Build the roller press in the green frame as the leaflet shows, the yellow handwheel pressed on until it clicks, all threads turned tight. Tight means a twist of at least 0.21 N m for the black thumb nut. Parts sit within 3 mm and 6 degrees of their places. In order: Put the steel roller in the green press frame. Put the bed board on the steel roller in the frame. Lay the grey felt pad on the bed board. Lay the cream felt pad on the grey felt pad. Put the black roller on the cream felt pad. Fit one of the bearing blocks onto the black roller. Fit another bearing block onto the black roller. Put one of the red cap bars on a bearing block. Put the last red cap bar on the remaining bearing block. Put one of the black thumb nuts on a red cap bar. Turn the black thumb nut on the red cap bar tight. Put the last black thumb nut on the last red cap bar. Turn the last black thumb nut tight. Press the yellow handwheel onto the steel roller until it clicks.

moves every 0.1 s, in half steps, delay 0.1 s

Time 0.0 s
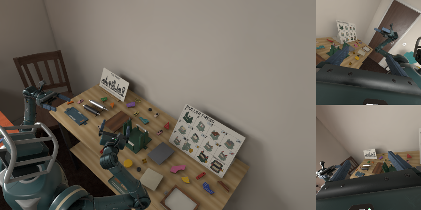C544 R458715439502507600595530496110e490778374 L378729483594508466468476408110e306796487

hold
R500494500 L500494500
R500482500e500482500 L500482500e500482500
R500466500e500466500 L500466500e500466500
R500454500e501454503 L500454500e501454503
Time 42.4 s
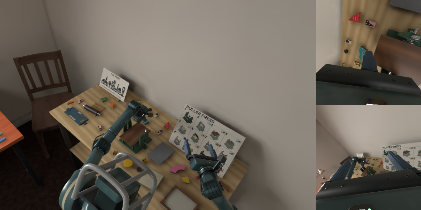C544 R551701402490510599594533507110e591762340 L491790513528591531445542428000e432767441

R478578534479496520500 L474470451488472480500
R473594541474494524500 L469462441486464475500
R471600542473494526500 L466460438485462473500
R471600542473496526497 L467458436485462473500e446528486
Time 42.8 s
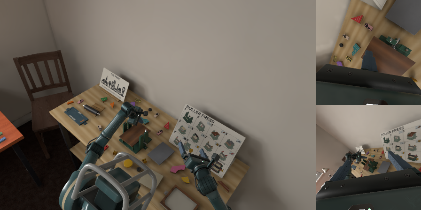C544 R546720410484524596587548503110e588771341 L485783501536588531471542414000e423774439

R471598542473496526500 L467458436485460473500e438514489
R471600542471494525486 L465456435483460472500e431506489
R471600542471494525500 L467458436483462472500e430498488
R471598542473494526472 L467458436483462472500e433496485
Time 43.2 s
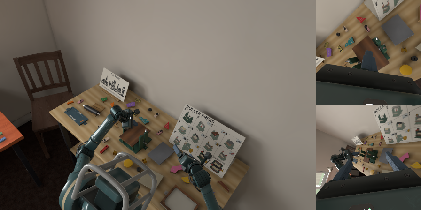C544 R540742420473540588576565494095e582782342 L477773487545583534507535406000e409778436

R471596542474494524500 L466456438484460470500e436492484
R472596541472496523460 L466458438483460472500e436488484
R471596542473496526500 L466458438485462473500e436480484
R471596542473494526469 L467458440485464473500e444482483
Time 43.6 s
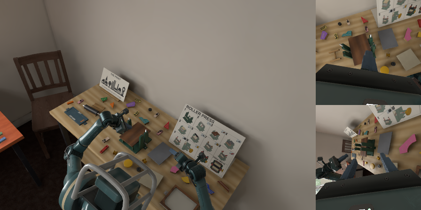C544 R533764430461551577563576481063e574792342 L469764473551577539541519411000e395776433

R470594540474494524500 L473466449486468475500e463492484
R472592539474496524500 L476474461490474481500e471488487
R472590539474496522500 L484482475492484488500e471482491
R473588537478496519500 L492488486494492493500e478482496
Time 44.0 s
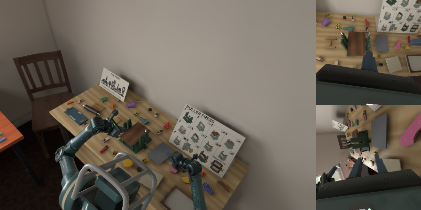C544 R527785439447556564548581467037e566799344 L463757463553571545562504421000e385773429

R475574531486498514500 L498494495497496497500
R478560524493500508500 L499498497
R485540516 L499498497
R493524508
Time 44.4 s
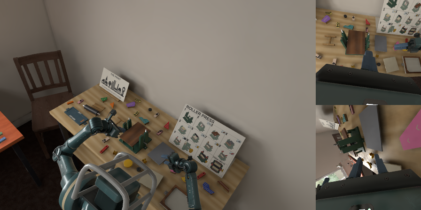C544 R521800445441557557541582460037e559802347 L463756461554571545564500423000e382771429

R497512503
R499504502
hold
hold
R500500500
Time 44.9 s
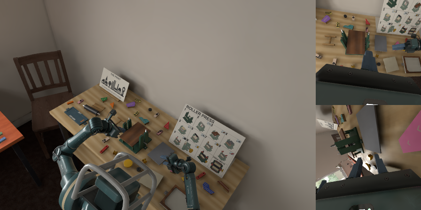C544 R521803446441557557541582460037e558803346 L462755461554571545564501423000e382771429

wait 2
R500506500
R499516502
R501532503e487510495
R501542503498500499500
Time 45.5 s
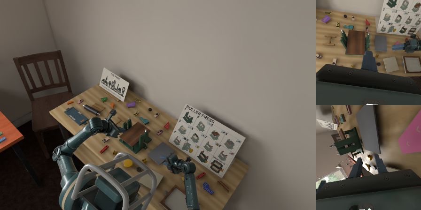C544 R521804446441557557541582460037e558803346 L462755461554571545564501423000e382771429

R498542506
R495536507
R492528510
R489520513
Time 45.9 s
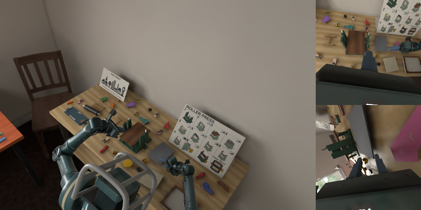C544 R520813447441558557541582460037e555806345 L463755461554571545564501423000e382771429

R486510514
R487504512
R488502510
R490502509
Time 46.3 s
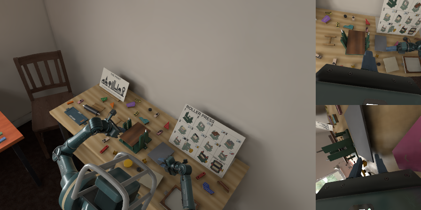C544 R518816450441558557541582460037e553806347 L462755461554571545564501423000e382771429

R495500507
hold
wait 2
R500500500500500500463
hold
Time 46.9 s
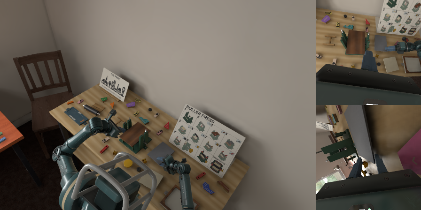C544 R516816452441558557541582460037e552805348 L462755461554571545564501423000e382771429

hold
hold
hold
hold
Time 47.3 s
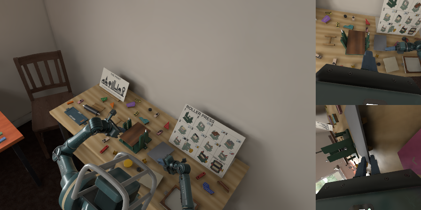C544 R516816452441558557541582460009e552805348 L462755461554571545564501423000e382771429

hold
hold
R501506498
hold
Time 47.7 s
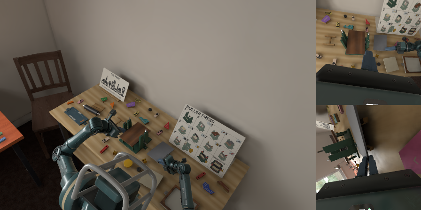C544 R516815452441557558541582461007e552805348 L462755461554571545564501423000e382771429

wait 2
R500502500497500501500
R500492500502500505500
R497480501508500507500
R497468503511500511500
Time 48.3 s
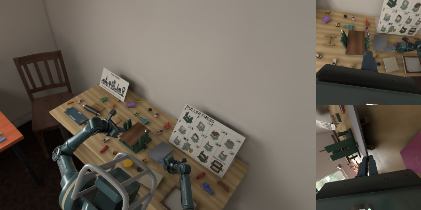C544 R516814452440554559539584462006e552806348 L462755461554571545564501423000e382771429

R497456503510500512500
R497444503507500509500
R497432501506500507500
R500424500
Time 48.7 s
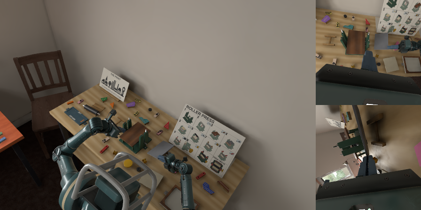C544 R515804452436545562532589469004e552806348 L463755461554571545564501423000e382771429

R502414501e508476529
R500402500
R498396499
R500390500
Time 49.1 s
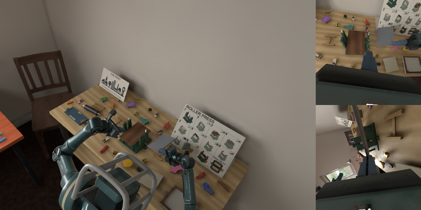C544 R515786452435543563531590470004e554800353 L463755461554571545564501423000e382771429

R499398502
R499416502
R500438500
R500460500
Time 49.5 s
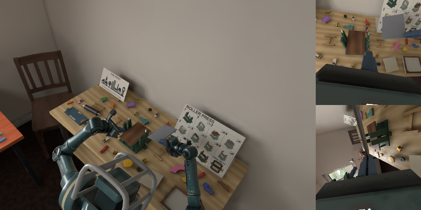C544 R515764453435543563531590470004e558790362 L462755461554571545564501423000e382771429

R500478500
hold
hold
hold
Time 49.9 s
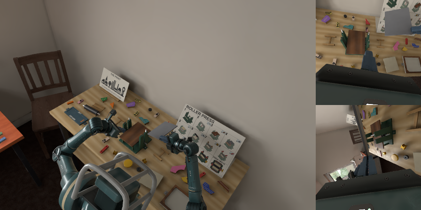C544 R515758453435543563531590470004e559786364 L462755461554571545564501423000e382771429

hold
hold
B500503499
B500507498
B500512498
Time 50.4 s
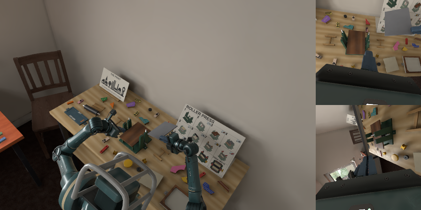C544 R515758453435543563530590470004e558786365 L462755462554571545564501423000e382771429

B500516497
B499521495
B499524494
B500528494
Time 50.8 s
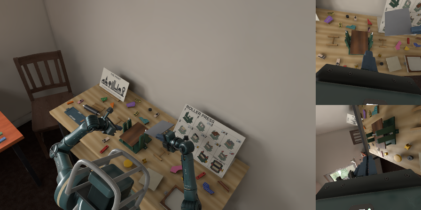C544 R509758456436543564530590469004e553786367 L457755465554571544563501422000e377771433

B500531494
B499533493
B499534492
B500536492
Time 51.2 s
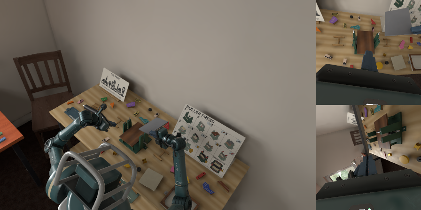C544 R500758462437543565529590469004e542786371 L447755472555571543561501421000e367771441

B500537492
B499536492
B499535492
B499534492
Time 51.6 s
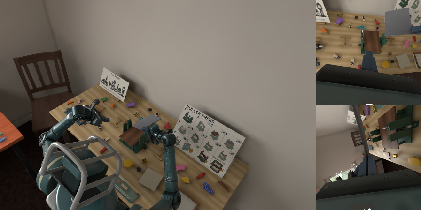C544 R489758469439543567529590468004e529786377 L437755481557571542559501419000e356771451

B500532492
B500530493
B500527494
B499523495
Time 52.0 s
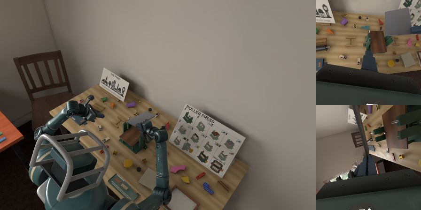C544 R480758475441543568528590467004e517786383 L428755488557571540557501418000e346771461

B499518496
B500514497
B500510498
B500505499
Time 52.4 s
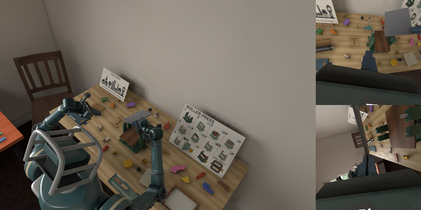C544 R475758478442543569528590467004e510786386 L423755492558571540556501417000e340771466

B500502499
B499504499
B499509498
B498514497
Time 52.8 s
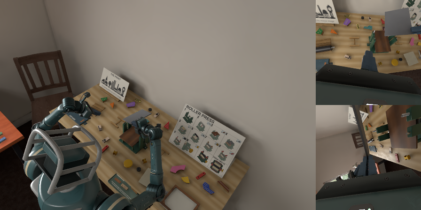C544 R474758479442543569527590467004e509786387 L422755493558571540556501417000e339771468

B498519496
B498523495
B497526494
B496529493
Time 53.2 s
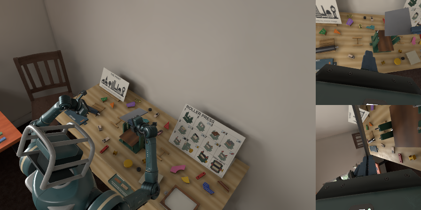C544 R468758482443543570527590467004e502786389 L416755497559571539555501416000e333771472

B496531492
B496533492
B496535492
B496536491
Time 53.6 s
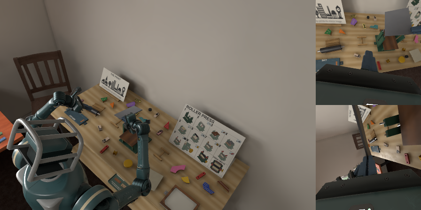C544 R458758488444543571526590466004e491786394 L407755504559571537553501415000e324771481

B496537491
B496536492
B496535492
B496533492
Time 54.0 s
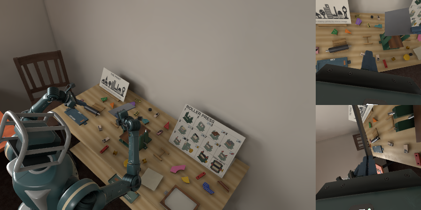C544 R447758494446543573525590465004e477786400 L396755512560571536550501414000e313771491

B497532492
B497529493
B497525494
B497521495
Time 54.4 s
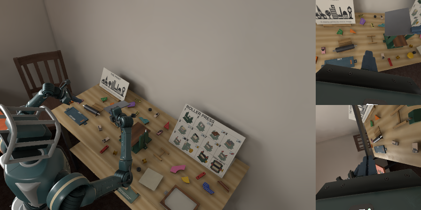C544 R438758500448543574524590465004e466786405 L388756519561571534548500413000e303771500

B498518496
B498514497
B499509498
hold
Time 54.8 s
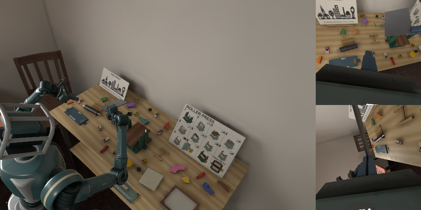C544 R433758503449543574524590464004e459786408 L383756522562571534547500412000e298771505

hold
hold
hold
hold
R508502495500498500500
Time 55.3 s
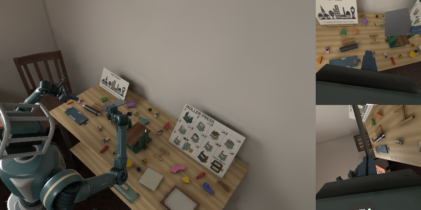C544 R433758503449543575524590465004e458786408 L383755522562571534547501412000e298771506

R520506488500496500500
R534510479498494499500
R550510470499490497500
R569506460499486497500
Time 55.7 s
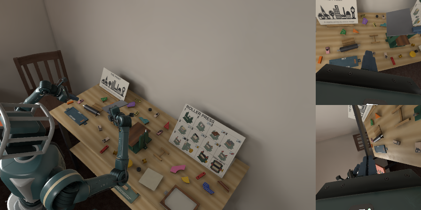C544 R437759501447543573525590465004e460787406 L383755522562571534547501412000e297771506

R581500450497484497500
R587502446497484497500e533478474
R589508446497484497500e528480477
R581526452496484499500
